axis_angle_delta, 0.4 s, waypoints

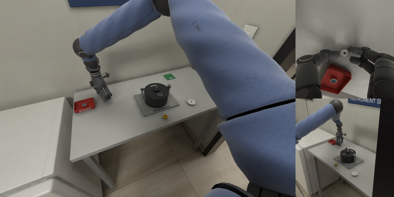R 801 134 17, 0 0 -100, -82 -58 0, 27, tips 0 -25 158, 15 25 160, -15 25 160. Base. Head -13 43. Camera 138 -21 570, 71 -17 -68, -23 -97 0

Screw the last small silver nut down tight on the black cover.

position: 0.0 0.0 -1.1; rotation: 0.49 -0.79 -0.36 0.1; gripper: 2.2; thumb: 0.0 0.0 0.1; index: 0.0 -0.2 0.1; middle: 0.0 -0.2 0.1
base: 0.0 0.0 0.0
